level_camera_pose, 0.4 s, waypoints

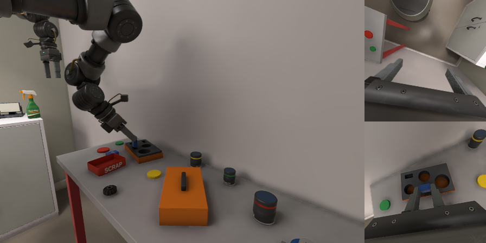R -196 210 650, 53 77 36, 56 0 -83, 27. L -651 -27 903, 0 100 0, -82 0 57, 110. Base. Camera 289, 0 22 98, 100 -1 0
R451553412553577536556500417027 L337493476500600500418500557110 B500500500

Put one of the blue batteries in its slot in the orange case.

R451557413553577536556500417021
